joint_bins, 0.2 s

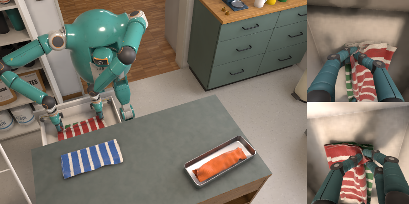R joints 33 84 -59 122 61 -59 -126, 311 -368 754, 9 0 -100, -100 2 -9, 0, tips 0 3 143, 12 18 143, -12 11 150. L joints 110 -2 -118 89 -89 45 112, 304 -118 754, 9 0 -100, 100 -1 9, 0, tips 0 -2 143, 12 -9 149, -12 -19 144. Torso joints 481. Base. Camera 1396 -152 2101, -62 22 -76, 34 94 -1

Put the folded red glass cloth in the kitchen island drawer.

127 128 128 127 128 129 127 1 128 128 128 128 128 128 128 128 128 128 127 128 128 127 128 129 0 128 128 128 128 128 128 128 128 128 128 128 128 128
